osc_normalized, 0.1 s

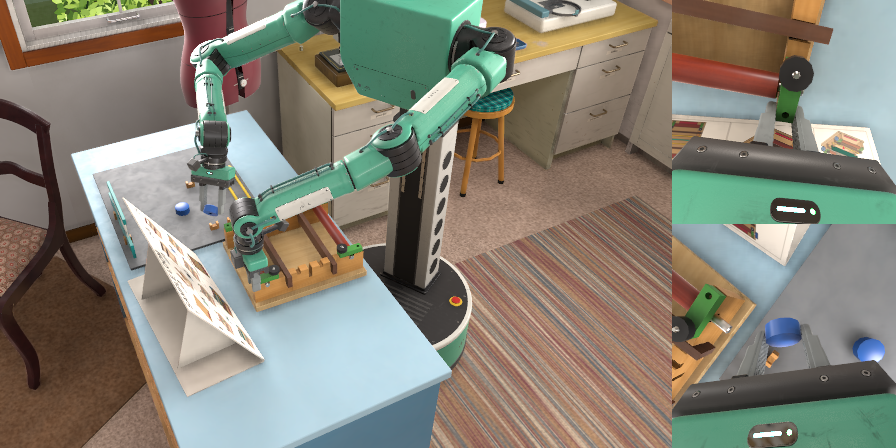R 570 -308 89, 34 11 -93, 29 -96 -1, 40. L 730 -37 83, -1 0 -100, 53 85 0, 20. Base. Camera 1602 760 1267, -64 -41 -65, -54 84 0

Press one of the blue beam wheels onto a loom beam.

[-0.006, 0.026, 0.003, 0.027, -0.069, 0.090, 0.44, 0.000, 0.000, 0.000, 0.000, 0.000, 0.000, 1.00, 0.000, 0.000, 0.000]
